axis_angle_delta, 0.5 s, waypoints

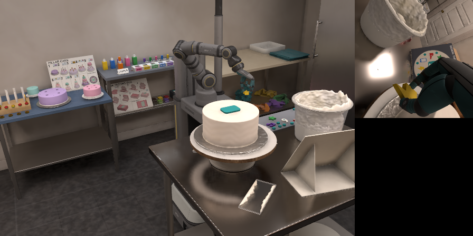R 451 15 278, 11 -14 -98, 80 61 0, 11, tips 13 23 104, 12 56 105, 5 38 53. Base. Camera 1787 -978 895, -83 37 -42, 43 90 -4

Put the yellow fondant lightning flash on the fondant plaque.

position: 4.4 -13.5 3.8; rotation: -0.03 -0.02 1.00 19.8; gripper: 0.0; thumb: 0.1 1.1 -0.3; index: 0.2 -1.1 -0.3; middle: 0.0 0.0 0.1
base: 0.0 0.0 0.0
